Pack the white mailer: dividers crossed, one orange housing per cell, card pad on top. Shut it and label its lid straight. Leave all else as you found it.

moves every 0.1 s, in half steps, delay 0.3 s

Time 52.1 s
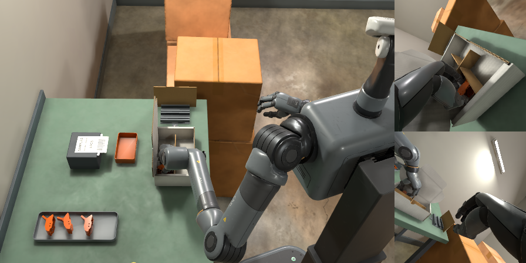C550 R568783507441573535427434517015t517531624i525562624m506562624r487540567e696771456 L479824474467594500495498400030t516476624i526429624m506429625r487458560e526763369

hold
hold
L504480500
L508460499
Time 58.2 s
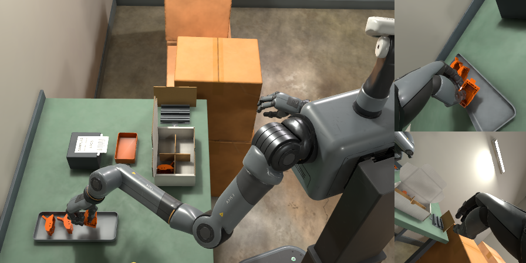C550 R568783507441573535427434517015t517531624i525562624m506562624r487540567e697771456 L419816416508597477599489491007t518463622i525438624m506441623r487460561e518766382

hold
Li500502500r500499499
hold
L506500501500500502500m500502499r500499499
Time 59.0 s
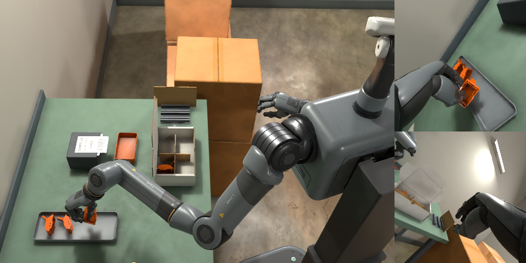C550 R568783507441573535427434517015t517531624i525562624m506562624r487540567e697771456 L421813417506597477599491490006t518462622i525439624m506442624r487458557e521767380

L608498521497516522500t500495499i500503499e602504451
L608498523497518522500t500494499m500503499r500500499e604498458
L608498525500522520500m500504499e603490462
L607496529500524518500e588472452
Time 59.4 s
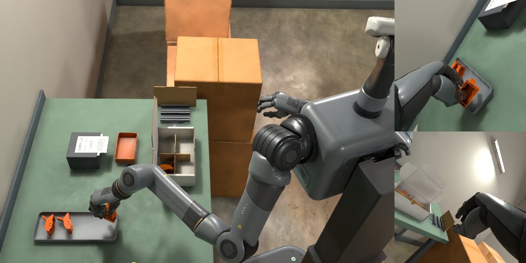C550 R568783507441573535427434517015t517531624i525562624m506562624r487540567e696771456 L441812420489596475598506479005t518462622i525440624m506442624r486457557e540769370

L605492532502526516500t501494498i500503499m500505498e569460448
L598488538504528515500i500504499e554454450
L591486549505532513500e534454454
L580484560505534511500e518464466
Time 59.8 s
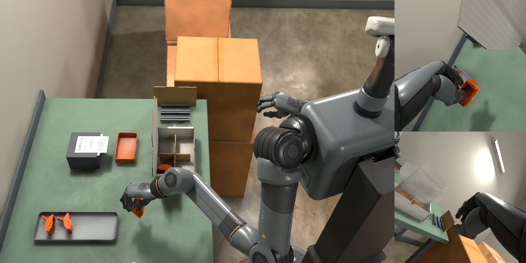C550 R568783507441573535427434517015t517531624i525562624m506562624r487540567e696771456 L463811426470593479591521463004t517462622i525439624m506442624r486457556e559764360

L565484568505534509500e506480481
L550486574505536507500e504496496
L537490579505538507500
L527492580503536506500
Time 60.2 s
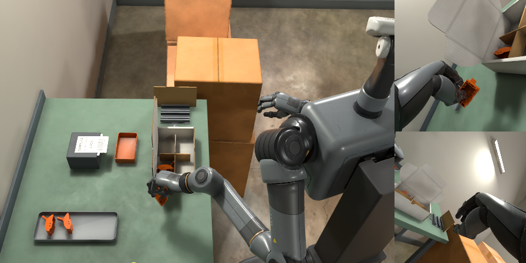C550 R568783507441573535427434517015t517531624i525562624m506562624r487540567e696771456 L480807438458590491577530444004t518461622i525440624m506442624r486457556e565757353

L515494578501536506500
L507496577499536506500
L503500579498536504500
L497500578498538504500
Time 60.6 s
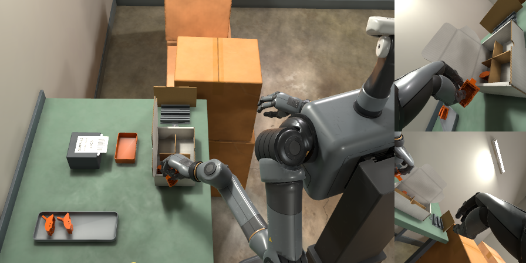C550 R568783507441573535427434517015t517531624i525562624m506562624r487540567e696771456 L486804456452588505557535426004t518461622i525440624m506442624r486457556e559759355

L493502578496538504500e397498522
L491504575494536501500e390492530
L487506573492534499500e389484535
L486508569492534499500e388472541
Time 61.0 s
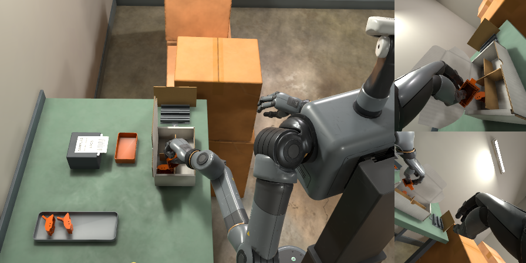C550 R568783507441573535427434517015t517531624i525562624m506562624r487540567e696771456 L486804474452586516533534412004t518461622i525440624m506442624r486457556e540761359

L484508565490536499500e390460546
L483510560488536497500
L484514554488534497500
L482518550490532497500
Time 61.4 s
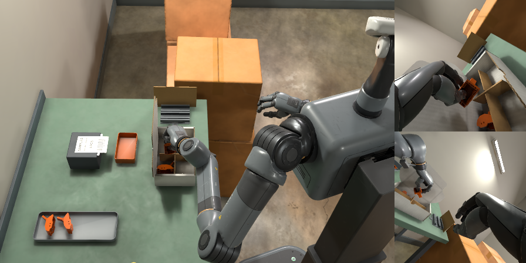C550 R568783507441573535427434517015t517531624i525562624m506562624r487540567e696771456 L483806490457588522509528404004t518461622i525440624m506442624r486457556e516755369

L484518536493528495500i500502500m500506498
L489516523495520495500
L495510511498510498500
hold
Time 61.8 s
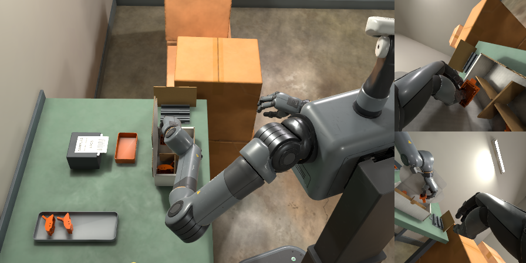C550 R568783507441573535427434517015t517531624i525562624m506562624r487540567e696771456 L480810500465590524486520403004t518461622i525440624m506442624r486457556e498744381

hold
hold
L500502502504496502500
L496506502507490505500
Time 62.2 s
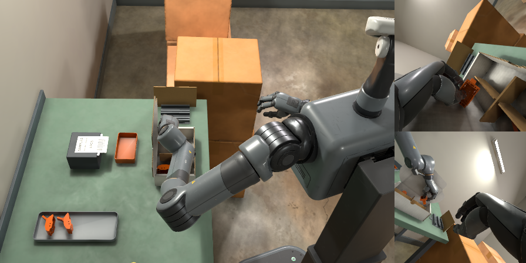C550 R568783507441573535427434517015t517531624i525562624m506562624r487540567e696771456 L479811502467591525482520404004t518462622i525439625m506442624r486457556e496742383

L496512500507490505500
L498518500506492503500
L500528502
L500538500
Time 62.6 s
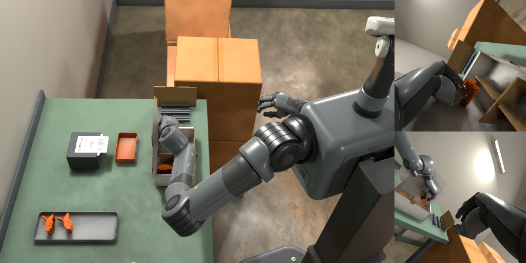C550 R568783507441573535427434517015t517531624i525562624m506562624r487540567e696771456 L478813502463589527486523404004t518462622i525439625m506442624r486457556e501749381

L500538500
L500532500
L500526500
L500522500t500495499m500504498
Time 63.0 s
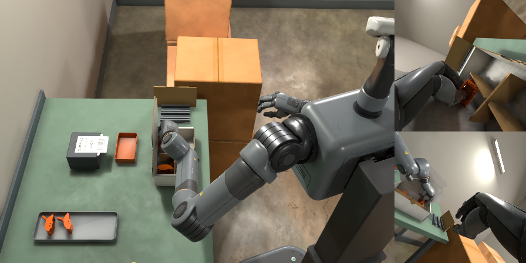C550 R568783507441573535427434517015t517531624i525562624m506562624r487540567e696771456 L478820502462589527488524404004t518462622i525439625m506442624r486457556e506756383

L500512500t500498500i500501500m500501500
Lt500501500i500499500m500499500
Lt500501500i500498500m500499500
Lt500502500i500498500m500498500
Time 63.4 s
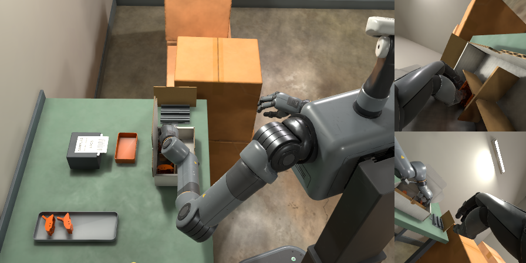C550 R568783507441573535427434517015t517531624i525562624m506562624r487540567e696771456 L478824502462589527488524404005t518462622i525439625m506442625r486457556e508758384

Lt500503500i500497500m500497500
Lt500507500i501495500m500493500r500501502
L500500500t500513501i501490500m500488500r500501505
Lt499515501i501489500m500487500r500503506
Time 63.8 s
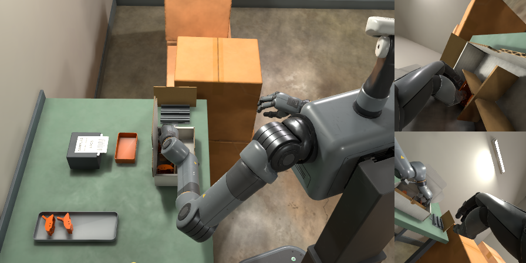C550 R568783507441573535427434517015t517531624i525562624m506562624r487540567e696771456 L478824502462589527488524404009t518464623i525437625m506440625r486457556e508758384

Lt499512501i501492500r500502506
Li500497500r500501505
Lr500500504
hold
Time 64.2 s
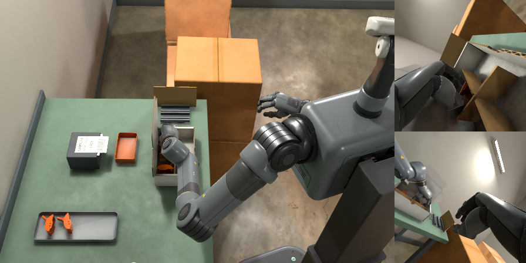C550 R568783507441573535427434517015t517531624i525562624m506562624r487540567e696771456 L478825502462589527488524404036t517479624i526426625m506426625r487460562e508758384

hold
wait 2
L504480496
L509456495500498500500
L513440493504490502500
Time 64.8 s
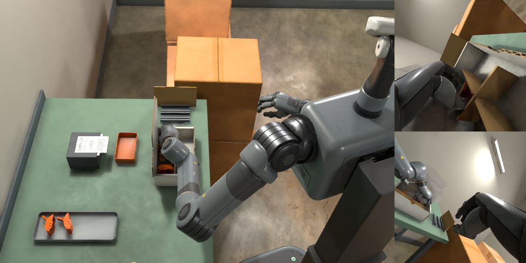C550 R568783507441573535427434517015t517531624i525562624m506562624r487540567e696771456 L478824502462589527488524404040t517482624i526425625m506425625r487460566e508758384

L517430494507480505500
L521416496511472507500
L520402500513468508500t500499500i500501500m500501500e550534488
L518396504513464508500e540532503
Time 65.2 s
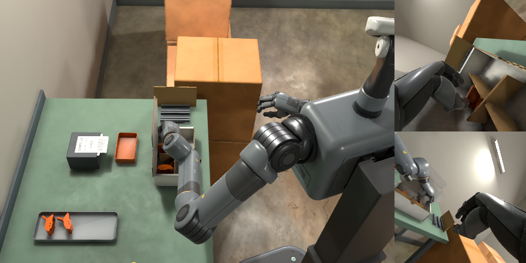C550 R568783507441573535427434517015t517531624i525562624m506562624r487540567e696771456 L480815501460588527493526404040t517482624i526425625m506425625r487460566e510758379

L513394508513464508500
L507392511511466505500
L499394510510466503500
L483398506510464501500
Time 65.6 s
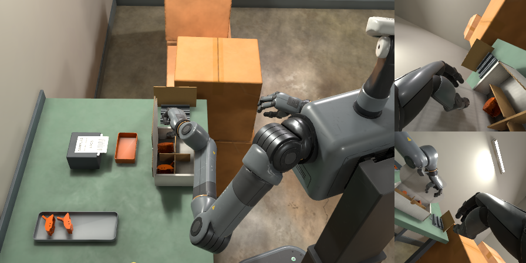C550 R568783507441573535427434517015t517531624i525562624m506562624r487540567e696771456 L484793501450583524515535408038t517481624i526426625m506426625r487460566e519765379

L468404498508464499500
L449422486505464495500
L433444474503464490500e481500546
L418466460502464486500
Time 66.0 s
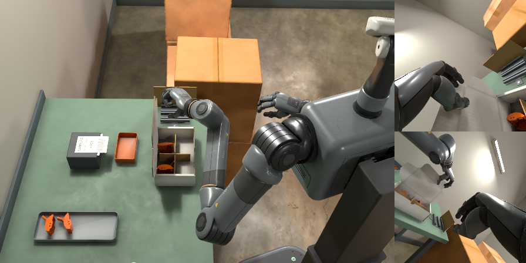C550 R568783507441573535427434517015t517531624i525562624m506562624r487540567e696771456 L482770502443581516537543418038t517481624i526426625m506426625r487460566e520770391

L411486447502466484500
L412506439500468484500
L417518436500470484500
L419528434500472484500e497496488
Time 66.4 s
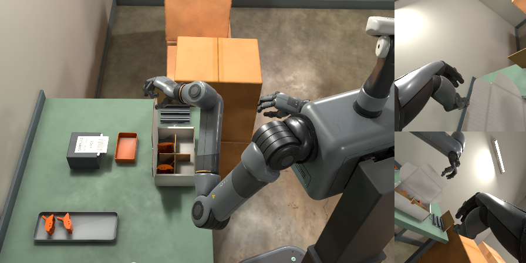C550 R568783507441573535427434517015t517531624i525562624m506562624r487540567e696771456 L467760495448585503561540432038t517481624i526426625m506426625r487460566e517770398

L421534430500474486500
L426538429500474486500
L428542427500472484500
L432546430502472484500
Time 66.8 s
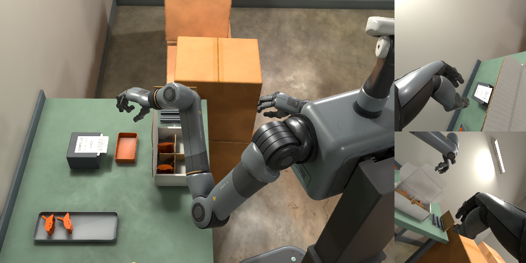C550 R568783507441573535427434517015t517531624i525562624m506562624r487540567e696771456 L449764481460591493579531448038t517481624i526426625m506426625r487460566e517769396

L434548428502474486500
L436550426500474486500
L438550426500474486500
L440550427502474486500e486492496
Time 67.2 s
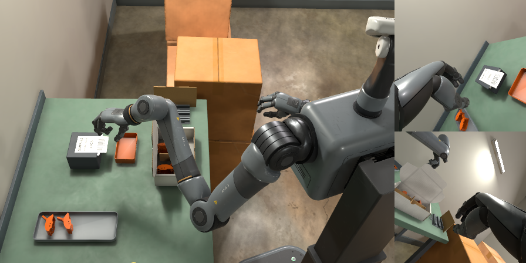C550 R568783507441573535427434517015t517531624i525562624m506562624r487540567e696771456 L434774465474596488592521465038t517481624i526426625m506426625r487460566e517770395

L442554425502472486500
L444556425499472488500
L446558425499472488500
L448560426501472488500
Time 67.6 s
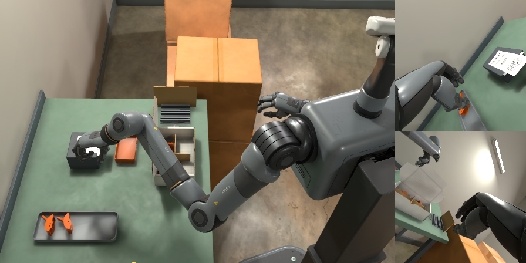C550 R568783507441573535427434517015t517531624i525562624m506562624r487540567e697771456 L420786448488598484598510484038t517481624i526426625m506426625r487460566e514768395

L450562426501472488500
L452564426501472488500
L459564433499474488500
L472556448499478492500
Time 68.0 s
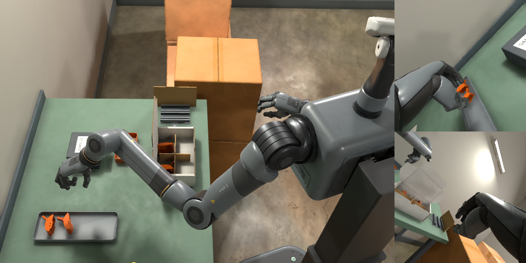C550 R568783507441573535427434517015t517531624i525562624m506562624r487540567e697771456 L409799432502599484600499506038t517481624i526426625m506426625r487460566e510765398

L484542468500484496500
L492526485500490498500
L497510494
L498502498
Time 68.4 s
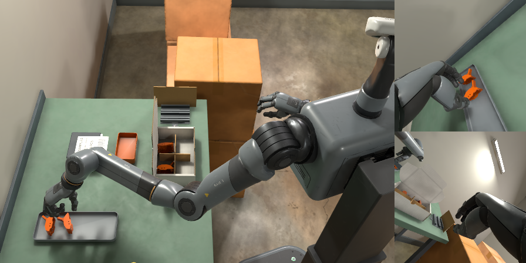C550 R568783507441573535427434517015t517531624i525562624m506562624r487540567e697771456 L402812419513598486597490524038t517481624i526426625m506426625r487460566e504761402

hold
hold
hold
L502512500
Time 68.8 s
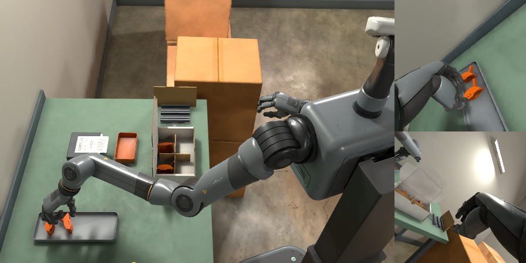C550 R568783507441573535427434517015t517531624i525562624m506562624r487540567e697771456 L401815418514598486596490527038t517481624i526426625m506426625r487460566e504761403

L502522500
L502528500
L502526498t500497500i500503500m500503500
L502526498t500495500i499505500m500505500
L502524498t500495500i499505500m500506500
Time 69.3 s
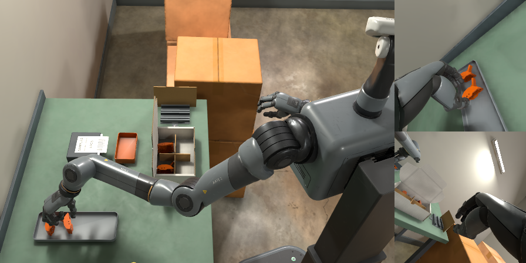C550 R568783507441573535427434517015t517531624i525562624m506562624r487540567e697771456 L401818418514598486596490527038t517481624i526426625m506426625r487460566e504761404

L502516498t500495500i499506500m500506500
Lt500495500i499506500m500506500
Lt500495500i499506500m500506500
Lt500495500i499506500m500506500
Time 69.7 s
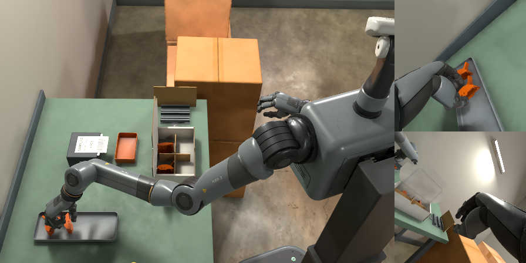C550 R568783507441573535427434517015t517531624i525562624m506562624r487540567e697771456 L401823417514598486596490527028t517476624i526431625m506431625r487460566e504761405

Lt500500499i500501500m500506500
Lt501496499i500503499m500501499
Lt501491497i500504498m500502498r500500498
Lt501486497i500506498m500503498r500500497
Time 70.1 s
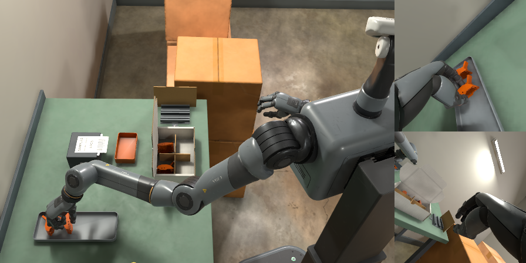C550 R568783507441573535427434517015t517531624i525562624m506562624r487540567e697771456 L401823417514598486596490527020t517473624i525436625m506437625r487460566e504761405

Lm500504498
L500496500t501489498r500500497
L500476500m500505498r500500497
L500456500
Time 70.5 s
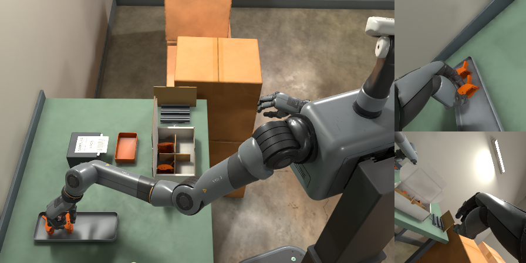C550 R568783507441573535427434517015t517531624i525562624m506562624r487540567e697771456 L401823417514598486596490527018t516472623i525437625m506437625r487460564e504761405

L500452500r500500497
L500456500
L500472500
L500486500r500499498
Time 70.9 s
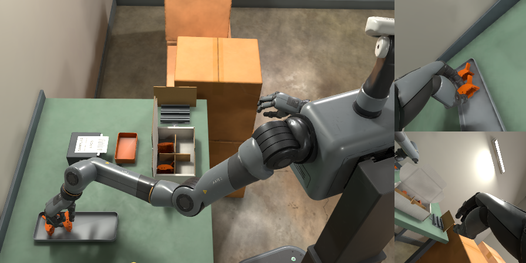C550 R568783507441573535427434517015t517531624i525562624m506562624r487540567e697771456 L401817417514598486596490527018t516472624i525437625m506437625r487460561e504761403

hold
L500498500
Lr500499499
hold
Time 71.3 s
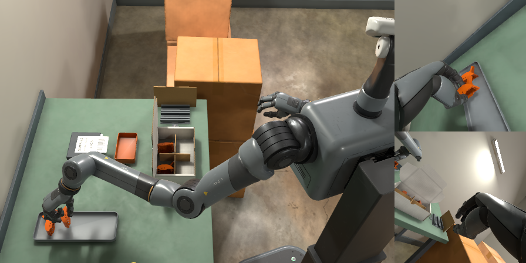C550 R568783507441573535427434517015t517531624i525562624m506562624r487540567e697771456 L401812417514598486596490527018t516472624i525437625m506437625r487459558e504761402

L504498502
L525496513496504500500
L552494524494508499500
L579488529490514501500e555536460
L598480525486520502500
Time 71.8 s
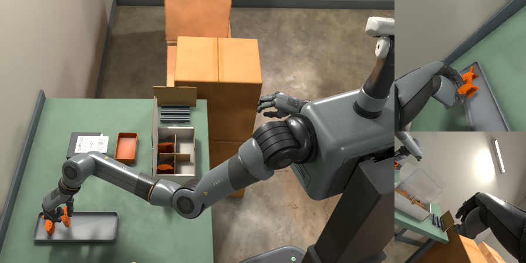C550 R568783507441573535427434517015t517531624i525562624m506562624r487540567e697771456 L402812418514598486596490526018t516472624i525437625m506437625r487458557e506762402

L607476514483522504500
L608474505483522504500
L609474497481522504500
L608476492481522506500
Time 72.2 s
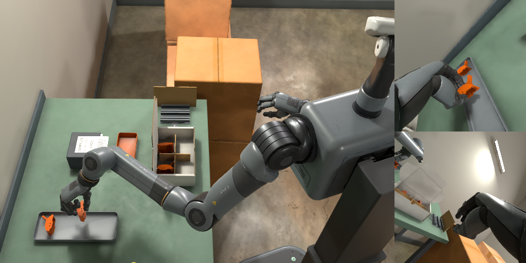C550 R568783507441573535427434517015t517531624i525562624m506562624r487540567e696771456 L420809423510596476599494515018t516472624i525437625m506437625r487458557e519770391

L610480493481522508500e574496432
L611484497481522510500
L610488505483522510500
L611492517485524510500
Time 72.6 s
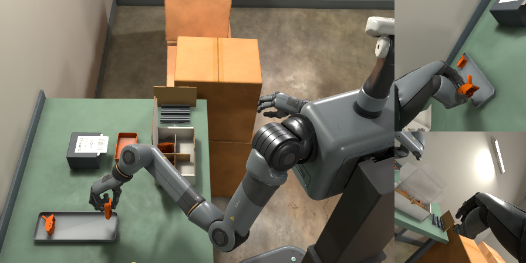C550 R568783507441573535427434517015t517531624i525562624m506562624r487540567e696771456 L443803421499593462600501499018t516472624i525437625m506437625r487458557e536772378

L605498534487524511500e551484462
L599502550489526509500e533486472
L587504564493528505500e518494488
L576504575498530500500e506500501
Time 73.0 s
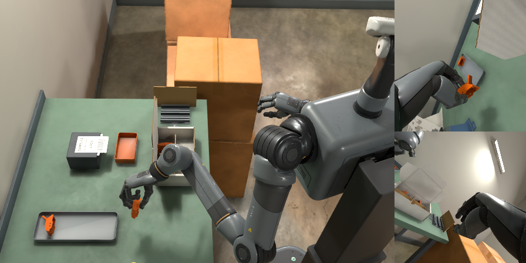C550 R568783507441573535427434517015t517531624i525562624m506562624r487540567e696771456 L466800423483586453598509481018t516472624i525437625m506437625r487458557e550769367

L563504584500532496500e493506511
L552504589503536492500
L538504585507536489500
L527504578508534487500
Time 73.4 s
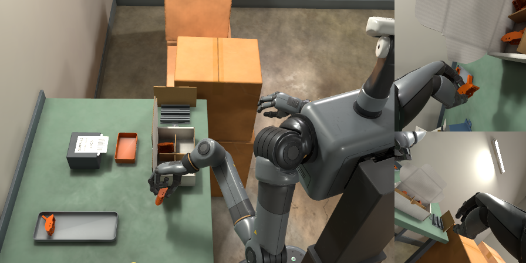C550 R568783507441573535427434517015t517531624i525562624m506562624r487540567e696771456 L484801437470584454591511461018t516472624i525437625m506437625r487458557e552768366

L520502569508534485500
L515502562508534485500
L508504551508534485500
L505506545508534483500
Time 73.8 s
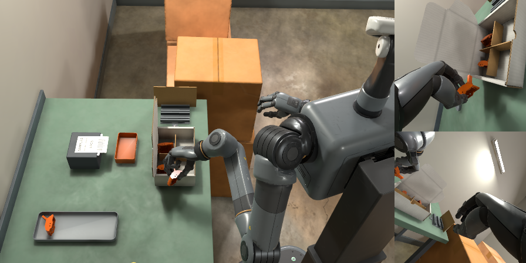C550 R568783507441573535427434517015t517531624i525562624m506562624r487540567e696771456 L492801455466588466579506438018t516472624i525437625m506437625r487458557e548771370

L504508539508534483500
L502510532508532483500
L503512527508532483500t503489497r500499499
L501514522508532485500
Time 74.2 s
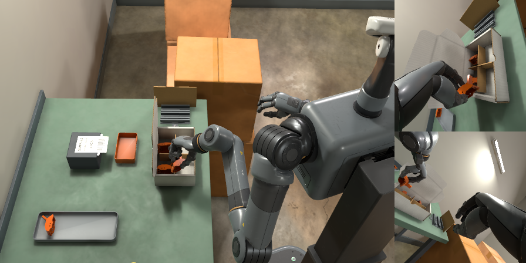C550 R568783507441573535427434517015t517531624i525562624m506562624r487540567e696771456 L494803467470593479561502420018t516472624i525437625m506437625r487458557e542770371

L500518516506532485500
L499518510506532485500
L500516504506526487500
L500514500505520491500
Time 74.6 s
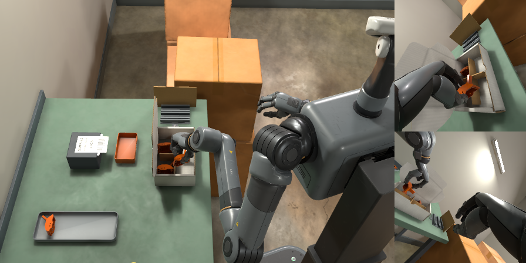C550 R568783507441573535427434517015t517531624i525562624m506562624r487540567e696771456 L495806473478597490539500408018t518472623i525436625m506437625r486457556e535767369

L500508500503510494500t500490497
hold
hold
hold
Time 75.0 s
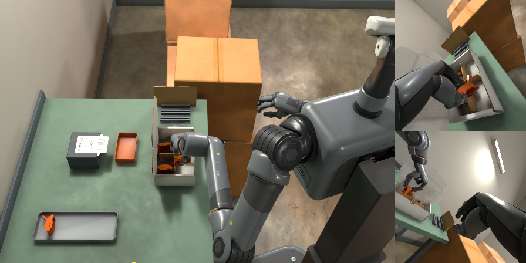C550 R568783507441573535427434517015t517531624i525562624m506562624r487540567e696771456 L495809474485599497522500402018t518472623i525436625m506437625r486457556e530763366

L504506500508502503500
L510514501513502506500
L510518501513502506500
L508522501512500503500
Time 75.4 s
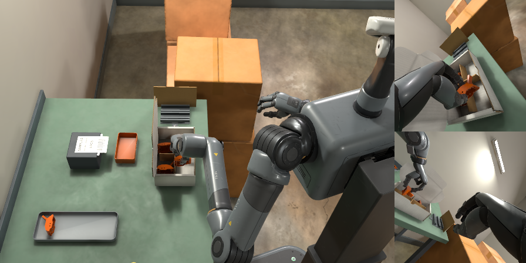C550 R568783507441573535427434517015t517531624i525562624m506562624r487540567e696771456 L495809475486599498522501402018t517472623i525436625m506437625r486457556e531763365

L504532500506500503500
L502540500
L500538500
L498534500
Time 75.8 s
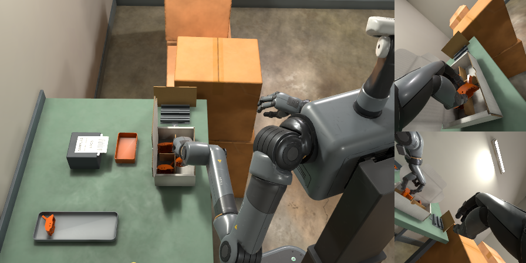C550 R568783507441573535427434517015t517531624i525562624m506562624r487540567e696771456 L497814475483598507521511403018t517472623i525436625m506437625r486457556e537764364

L498528500
L498522500
L498512500
L498504500t501492499i500505499m500503499
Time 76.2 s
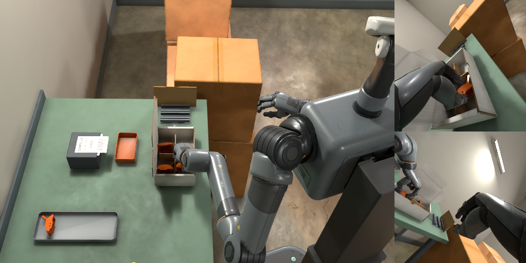C550 R568783507441573535427434517015t517531624i525562624m506562624r487540567e696771456 L496822475482598507521511403018t517472623i525436625m506437625r486457556e539765365

Lt500498500i500502500m500501500
Lt500501500i500499500m500499500
Lt500501500i500499500m500499500
Lt500502500i500498500m500498500
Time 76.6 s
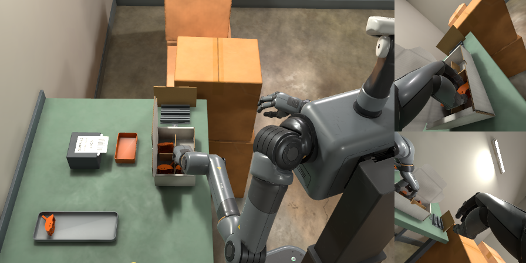C550 R568783507441573535427434517015t517531624i525562624m506562624r487540567e696771456 L496824475482598507521511403018t517472623i525436625m506437625r486457556e539766365

Lt500503500i500497500m500498500
Lt500505500i501494500m500494500r500501502
Lt500503500r500501505
Li500497500r500503506
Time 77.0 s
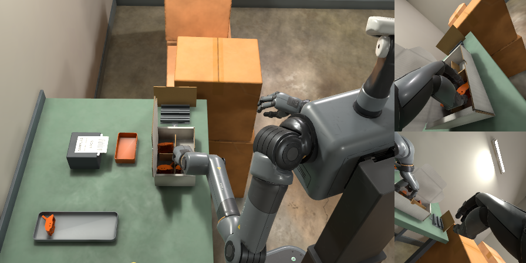C550 R568783507441573535427434517015t517531624i525562624m506562624r487540567e696771456 L496824475482598507521511403022t516474623i525434625m506435625r486457556e539766365

Lr500502507
Lr500501505
Lr500500504
hold
